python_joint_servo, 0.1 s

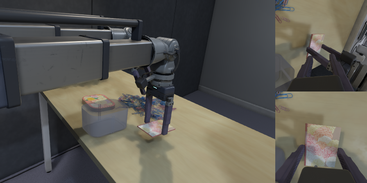R joints -14 138 124 0 -90 14, 694 -13 61, 0 0 -100, 0 -100 0, 72. L joints 8 141 171 50 -102 16, 729 81 149, -12 -77 -63, 35 -62 70, 36. Torso joints 560. Camera 279 -430 376, 58 74 -34, 80 -60 8
right.servo_j([-0.239, 0.138, 0.124, -0.002, -1.573, 0.239])
right.gripper.move(0.072)
left.servo_j([0.132, 0.141, 0.171, 0.871, -1.789, 0.273])
left.gripper.move(0.036)
torso.move(0.560)

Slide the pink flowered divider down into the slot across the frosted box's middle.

right.gripper.move(0.067)
torso.move(0.588)
